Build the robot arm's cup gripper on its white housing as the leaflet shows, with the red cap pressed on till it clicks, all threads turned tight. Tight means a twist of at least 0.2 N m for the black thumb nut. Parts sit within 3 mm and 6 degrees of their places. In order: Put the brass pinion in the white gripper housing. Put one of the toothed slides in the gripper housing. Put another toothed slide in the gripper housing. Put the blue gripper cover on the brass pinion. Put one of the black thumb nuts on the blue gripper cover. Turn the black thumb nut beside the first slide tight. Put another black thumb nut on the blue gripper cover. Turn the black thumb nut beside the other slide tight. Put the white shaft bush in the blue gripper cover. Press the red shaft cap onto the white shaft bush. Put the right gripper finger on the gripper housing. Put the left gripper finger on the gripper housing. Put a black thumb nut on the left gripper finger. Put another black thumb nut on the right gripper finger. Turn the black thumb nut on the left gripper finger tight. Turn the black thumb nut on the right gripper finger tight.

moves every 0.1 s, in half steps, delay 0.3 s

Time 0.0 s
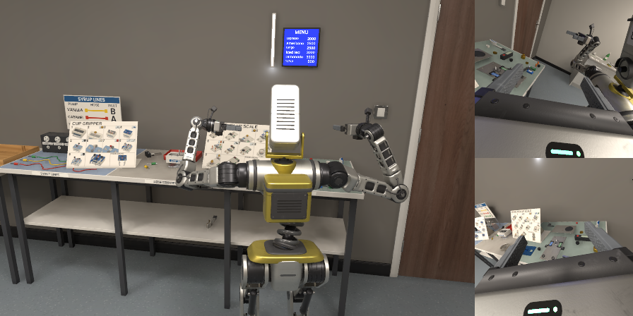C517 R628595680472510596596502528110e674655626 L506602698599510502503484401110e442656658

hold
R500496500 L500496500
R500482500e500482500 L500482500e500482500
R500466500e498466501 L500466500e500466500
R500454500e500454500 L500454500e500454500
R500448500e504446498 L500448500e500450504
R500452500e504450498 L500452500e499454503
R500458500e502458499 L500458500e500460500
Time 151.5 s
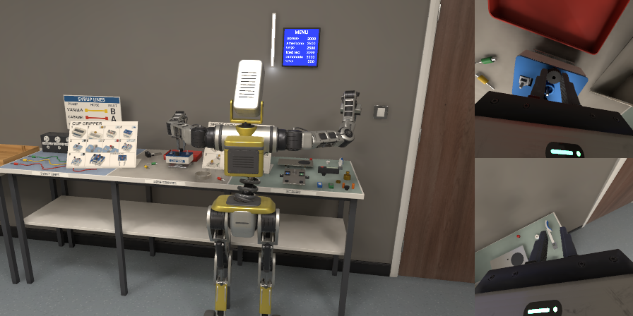C517 R670608792530572563590500457024e635613704 L412664818500600500599500484026e416612746

L505500502500612500500
L504500500500612500500
L504500500500610500500
L506500499500610500500
L506500499500612500500
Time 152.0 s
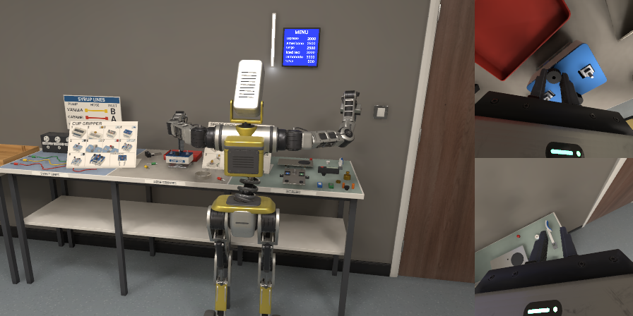C517 R670608792530572563590500457024e635613704 L412664818500600500537500407026e416611746

L506500499500612500500
L506498499499612498500
L506498499499612498500
L506498499499604498510
L505498497499566498500
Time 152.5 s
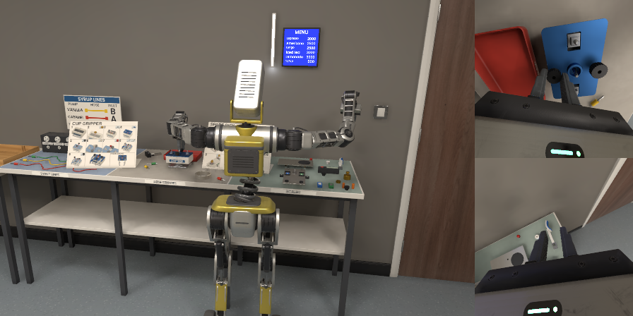C517 R670608792530572563590500457024e635613704 L412664818499600500440499420026e416611746

L500500500500516500500
L498502501500460500500
L500500500500416500500
L500500500500398500500
L499500498500396500500
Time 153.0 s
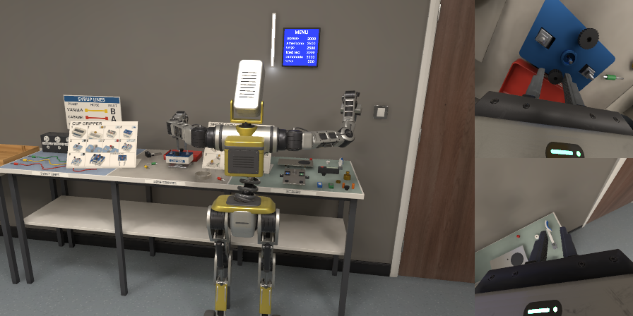C517 R670608792530572563590500457024e635613704 L413664818500600500403500476036e416611746

L500500500500396500500
L500500500500394500500
L500500500500394500500
L500500500500396500500
L500500500500396500500
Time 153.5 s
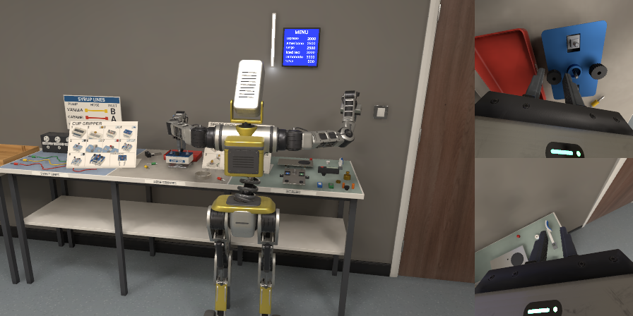C517 R670608792530572563590500457024e635613704 L413664818500600500457500410036e416612746

L500500500500396500500
L500500500500396500500
L500500500500394500500
L500500500500394500500
L500500500501396502500
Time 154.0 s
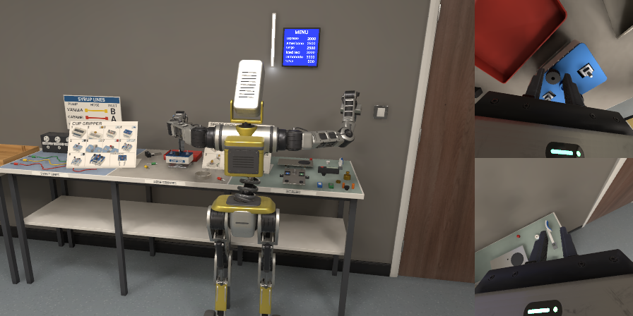C517 R670608792530572563590500457024e635613704 L412664818500600499551499414036e416612746

L500500500501396502500
L500500500500396500500
L500500500500394500500
L500500500500394500500
L500500500500396500500
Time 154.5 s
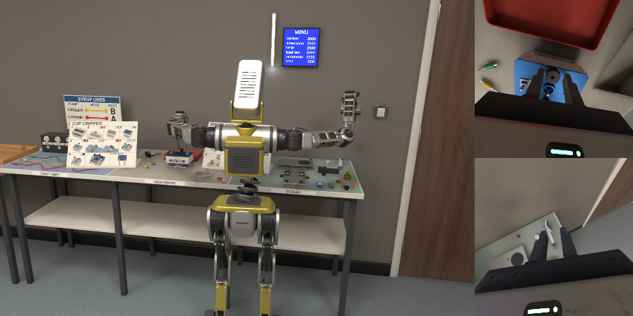C517 R670608792530572563590500457024e635613704 L413664818500600500600500494036e416612746

L500500500500396500500
L502500499500396500500
L500500500500396500500
L498500501500394500500
L500500500500402500500
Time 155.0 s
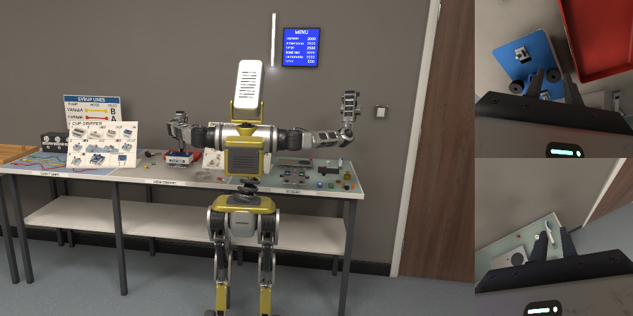C517 R670608792530572563590500457024e635613704 L412664818500600500561500579036e416612746

L502500499500438500500
hold
hold
L500500500500500500464
hold
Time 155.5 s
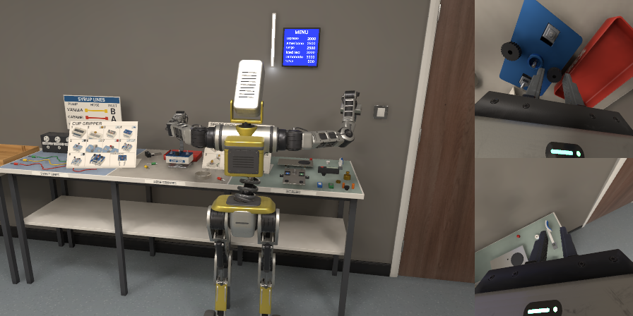C517 R670608792530572563590500457024e635613704 L413664818500600500481500598036e416613746

hold
hold
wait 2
L499500498500546500500
L499500498500592500500
L500500500500610500500
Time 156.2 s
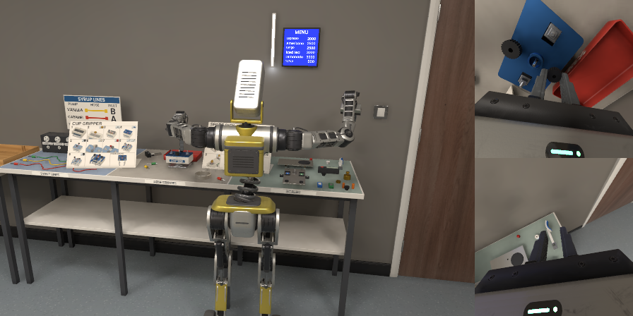C517 R670608792530572563590500457024e635613704 L413664818500600500479500598025e416613746

L500500500500612500500
L500500500500612500500
L499500503500612500500
L501500502500612500500
L502500504500612500500
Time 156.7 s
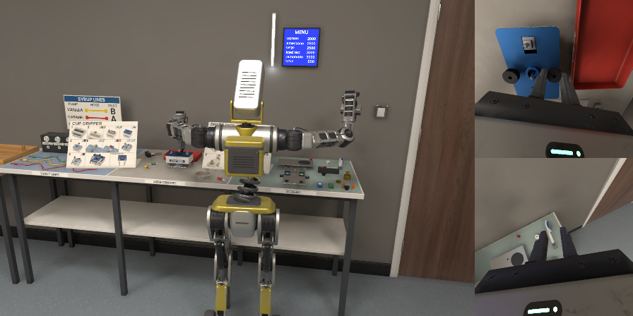C517 R670608792530572563590500457024e635613704 L413664818500600500551500586025e415613746

L502500504500612500500
L503500505500612500500
L504500504500612500500
L504500504502610499500
L506500504502598499500
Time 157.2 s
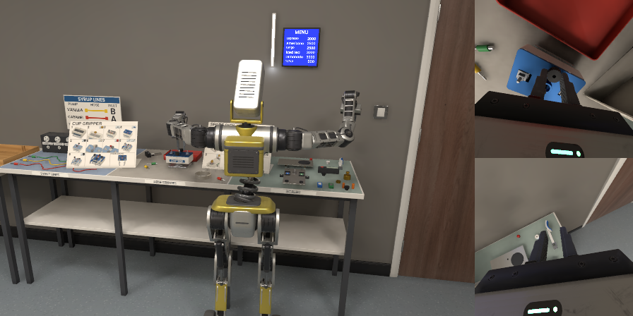C517 R670608792530572563590500457024e635613704 L412664817500600499600500500025e415612746

L506500504502584499500
L508500503502578499500
L508500503502578499500
L508500503502572499500
L510500502499566498500
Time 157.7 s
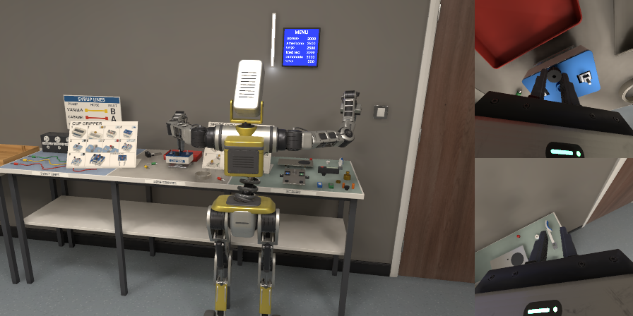C517 R670608792530572563590500457024e635613704 L412664817499600499561500420025e416612746

L509500500499562498500
L506500499499558498500
L504500500499538498500
L502500499500516500500
hold
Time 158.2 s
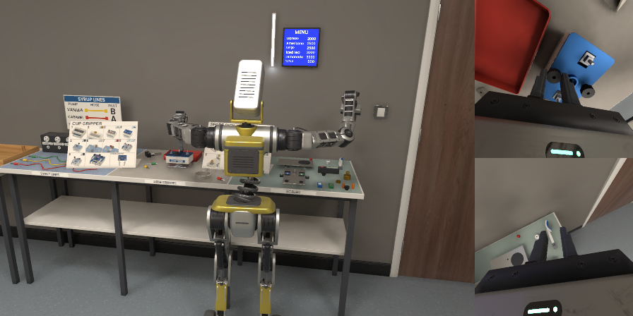C517 R670608792530572563590500457024e635613704 L412664818499600500505500400026e416612746

hold
L500500500500526500500
L500500500500548500500
L500500500500536500500
L501500502500516500500
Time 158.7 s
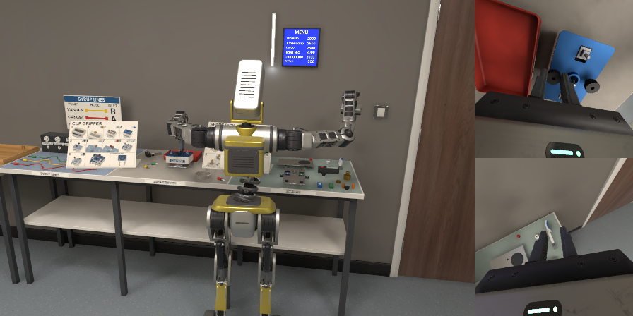C517 R670608792530572563590500457024e635613704 L412664818500600500488500401025e416612746

hold
hold
L501500502500528500500
L501500502500548500514
L501500502500538500500
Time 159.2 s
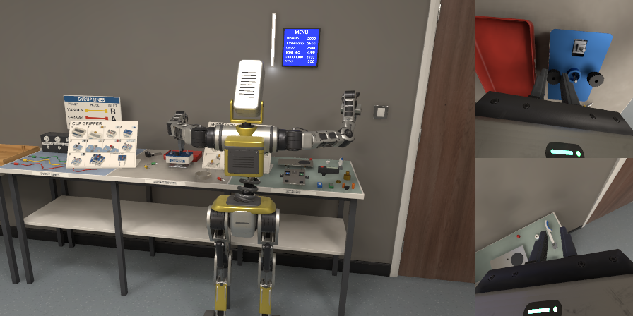C517 R670608792530572563590500457024e635613704 L412664818500600500468500405025e416612746

hold
hold
hold
hold
R486500485 L500476500
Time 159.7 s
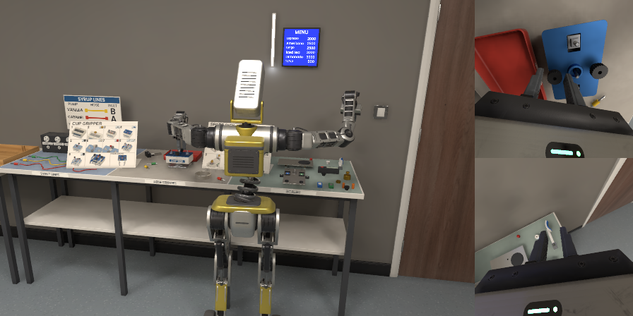C517 R670608792530572563590500457024e635613704 L413664818500600500447500415039e416612746

R470500468 L504452498503500501500
R461500454 L518438491511504504500
R458502452 L532440484518508504500e446476464
R459502454e515498441 L544448480523510506500
R462500456 L552460478526512507500
R475502472 L555474477526514507500
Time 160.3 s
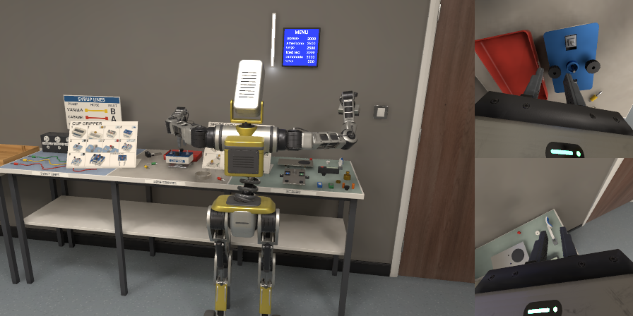C517 R665608786530572563590500457024e638615697 L414656817498600503446502416039e413609744

R490500489 L555480477528514506500
L554488478529512504500
L554494478529512504500
L555498477529514504500
L558500478528514502500e480500474
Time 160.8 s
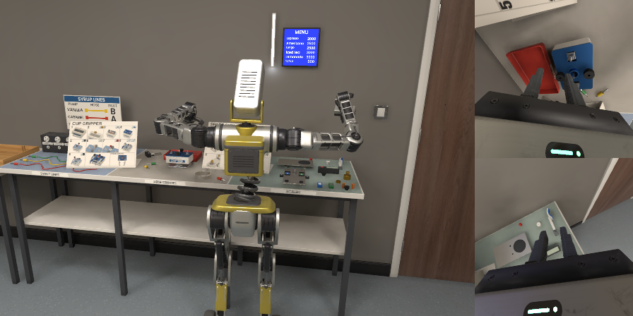C517 R658608777530572563590500457024e640614686 L428646812493596528436517425039e401607733

L562504476527514500500
L564508472529514499500
L565514469527512500500
L565514469522510500500
L547510478513506498500
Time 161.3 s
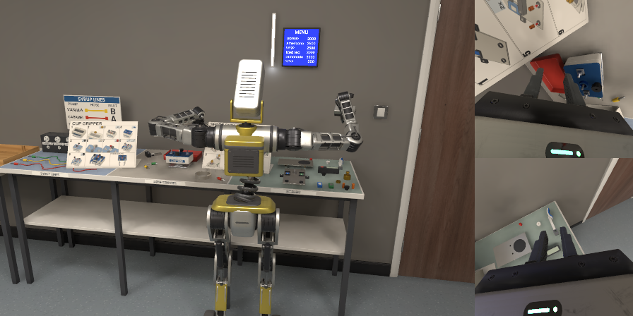C517 R658609777530572563590500457024e640614687 L443645806495585553427533440039e395608726

L521504492505502497500
hold
hold
hold
hold
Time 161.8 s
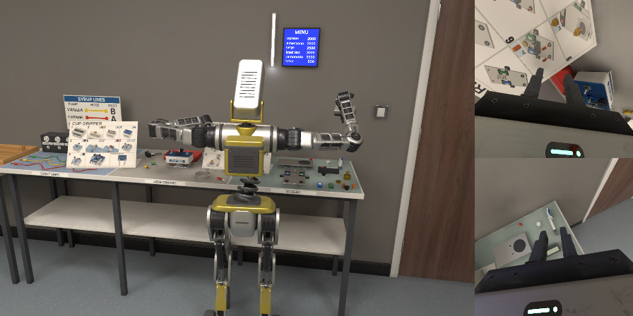C517 R658609777530572563590500457024e640614687 L457648800500574567424543452039e395611726

L498500501
L496500502
hold
hold
hold
B500500502
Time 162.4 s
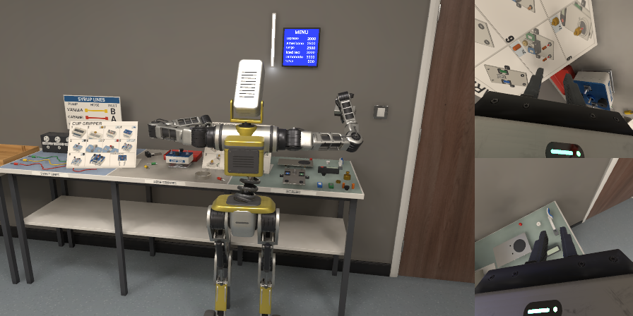C517 R658609777530572563590500457024e640614687 L456648800500574567424543452039e395611725

B500500509
B500500521
R499500503 B500500533
R497500504 B499500544
L497500499 B499500554
B499500563
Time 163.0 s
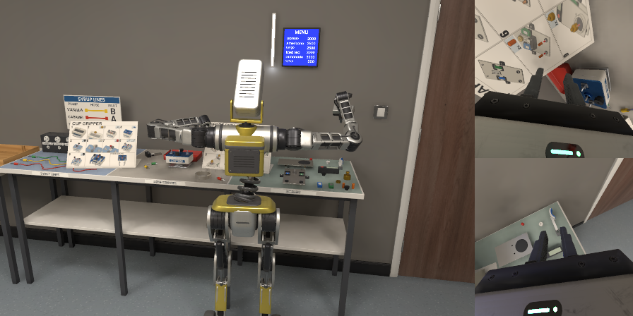C517 R655609782528572564592500460024e640614690 L452648799498574567425543450039e393611722

R498498501 B499500570
R496500502 B499500574
L499500498 B499500577
B499500577
B500500576
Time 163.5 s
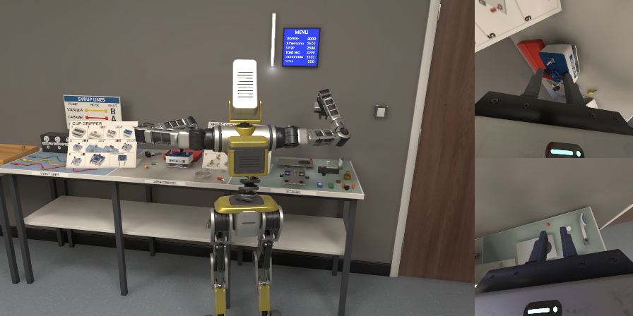C517 R627609809514572568598500480024e632614717 L425648783484574565437543435039e384611695

B500500573
B499500568
B499500560
R502498499 L500500500 B499500551
R503500501 B500500541
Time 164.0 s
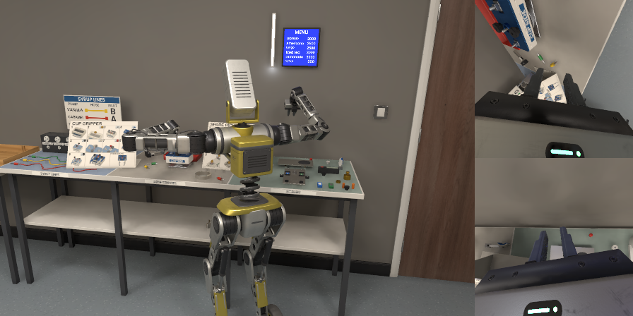C517 R581609836494572569600500509024e612614749 L396648753466574558458543420039e381611658

L501500502498500501500 B500500530
R502500499 L501500502 B500500518
R504500498 L502500504
R504500500
R503500501
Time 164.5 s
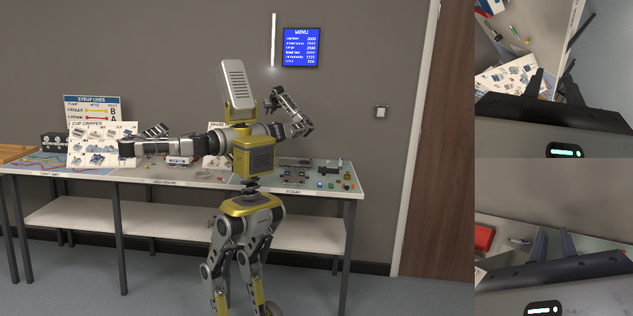C517 R550609845482572567596500526024e595614765 L382648731457575551473543414039e384611634

hold
hold
R534506492500504500521
R572514482500508500500
R594518473500512500500
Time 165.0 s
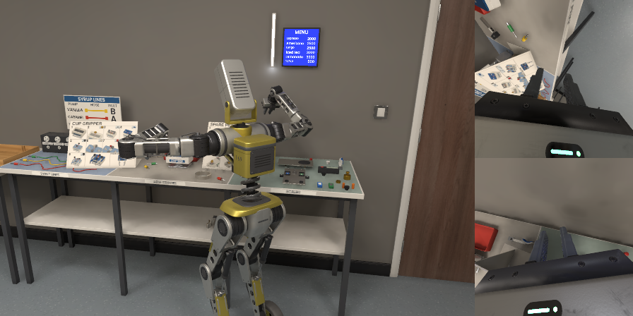C517 R548609846481572567596500527024e595614766 L381648730456575550474543413039e385611634

R599520470500514500500
R602524471500516500500e556420398
R605528472500518500500
R605534472500520500500
R603540473500520500500
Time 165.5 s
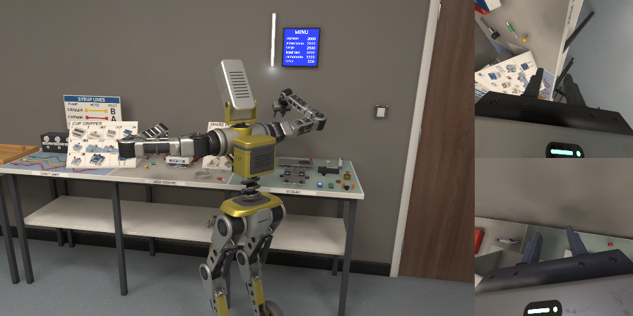C517 R569613840488572568598499518045e610602749 L381648730456575550474543413039e385611634

R598546473498522501500
R597550474498522501500
R595556475500522500500
R593560476500524500500
R589564476500524500500
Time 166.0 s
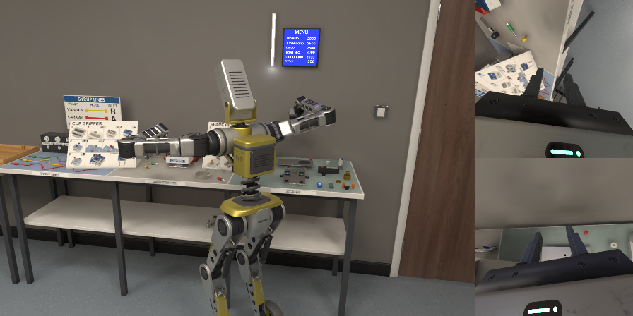C517 R597624834501572569600500499045e618591728 L381648730456575550474543413039e385611634

R585568478499522498500e504506482
R580574478499522498500
R579576478500522500500
R578576477500520500500
R576576478500518500500
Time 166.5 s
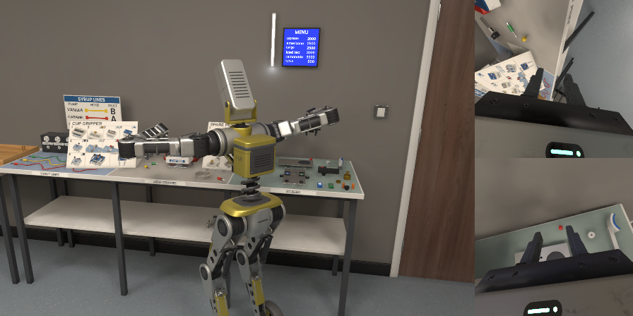C517 R621641828515572568598500478045e619590720 L381648730456575550474543413039e385611634

R572578479500516500500
R567576482500512500500
R549570487499510498500
R527560491
R509536496500502500500
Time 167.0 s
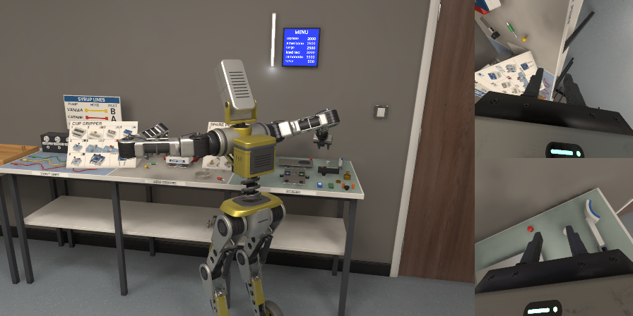C517 R642662822526572564592500462045e620593721 L381648730456575550474543413039e385611634

hold
hold
hold
R504510513
R511520526
R513528529499502498500
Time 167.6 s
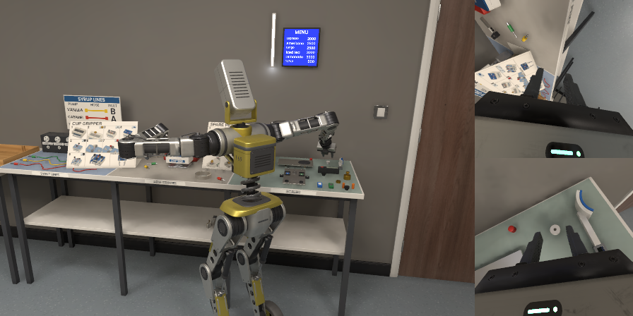C517 R647672821529572563591500459045e620596725 L381648730456575550474543413039e385611634

R512528523
R504526513
R502524504
R501518502
R502514499
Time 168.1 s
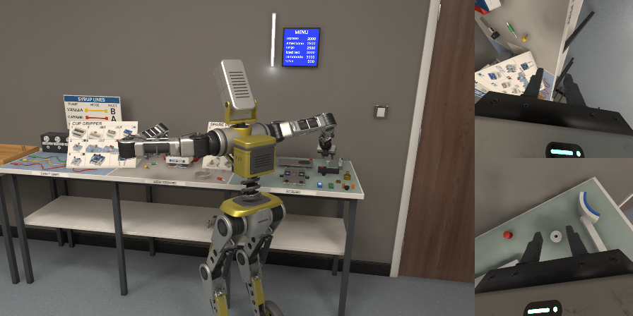C517 R649677826530572563591499458045e618600732 L381648730456575550474543413039e385611634

R500508500
hold
hold
R500500500500500500460
R500500500500500500460
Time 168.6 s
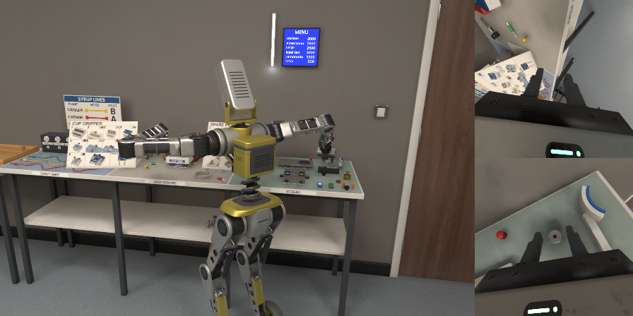C517 R649682827530572563591499458045e618602735 L381648730456575550474543413039e385611634

R500500500500500500460
hold
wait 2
R500474500e504494487
R496446500e508486471
R476428496500498500500
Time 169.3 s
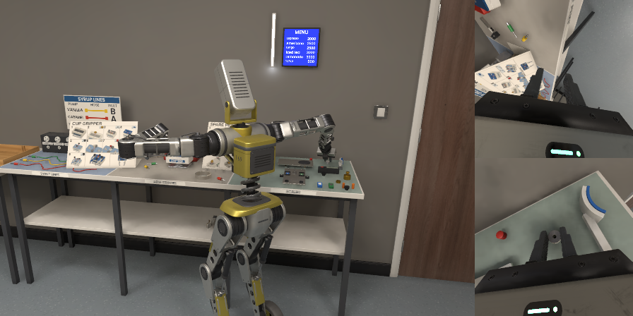C517 R649682827530572563591499458023e618602735 L381648730456575550474543413039e385611634

R452422497500494500500
R431424497500492500500
R418432497500492500500
R411438497500492500500
R411440497501492502500
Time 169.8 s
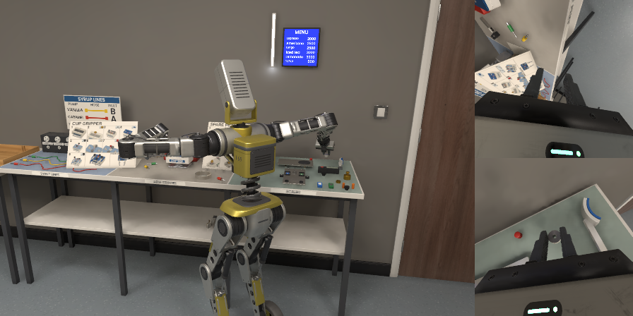C517 R644668826529572563591499459023e619597727 L381648730456575550474543413039e385611634

R411442496499492503500
R411440496498490501500
R409440497500490500500
R410440498500490500500e500502504
R411440497500488500500
